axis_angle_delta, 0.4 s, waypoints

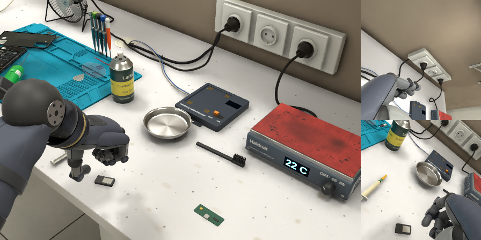R 480 -36 61, -4 4 -100, 66 75 0, 15, tips 17 26 107, 17 68 108, 6 43 74, -10 40 66, -21 39 60. L 441 392 240, 67 -75 2, -69 -60 41, 96, tips 15 12 123, 21 -106 124, 4 -106 125, -13 -107 122, -28 -104 102. Camera 564 -576 568, 8 79 -61, 100 -9 2

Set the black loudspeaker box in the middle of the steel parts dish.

right position: 0.8 2.8 -5.1; rotation: -0.37 0.36 -0.86 0.5; gripper: 1.5; thumb: 0.0 0.0 0.0; index: 0.0 0.0 0.0; middle: 0.0 0.0 -0.1; little: 0.0 0.0 0.0
left position: 0.0 0.0 0.0
